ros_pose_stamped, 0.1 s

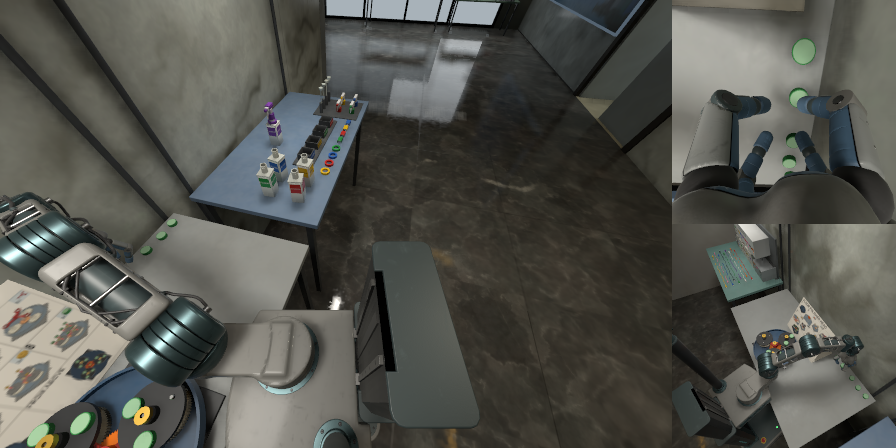R 666 -261 83, -1 0 -100, 51 -86 -1, 54, tips 0 -36 157, 37 0 158, 0 36 157, -36 0 157. Base. Head -90 52. Camera -59 88 744, 0 -62 -79, -100 0 0
pose: {position: {x: 0.6663, y: -0.2615, z: 0.0828}, orientation: {x: -0.964, y: -0.266, z: 0.003, w: 0.002}}
gripper: {position: 0.0539}
thumb: {thumb_x: 0.0000, thumb_y: -0.0364, thumb_z: 0.1574}
index: {index_x: 0.0367, index_y: 0.0000, index_z: 0.1575}
middle: {middle_x: 0.0000, middle_y: 0.0365, middle_z: 0.1573}
ring: {ring_x: -0.0364, ring_y: 0.0000, ring_z: 0.1572}
base: {forward: 0.0000, left: 0.0000, turn_left: 0.000}
head: {pan: -1.569, tilt: 0.906}

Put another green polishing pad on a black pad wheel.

pose: {position: {x: 0.6856, y: -0.2547, z: 0.0643}, orientation: {x: -0.966, y: -0.259, z: -0.001, w: 0.001}}
gripper: {position: 0.0537}
thumb: {thumb_x: 0.0000, thumb_y: -0.0365, thumb_z: 0.1573}
index: {index_x: 0.0368, index_y: 0.0000, index_z: 0.1575}
middle: {middle_x: 0.0000, middle_y: 0.0366, middle_z: 0.1572}
ring: {ring_x: -0.0365, ring_y: 0.0000, ring_z: 0.1572}
head: {pan: -1.567, tilt: 0.906}
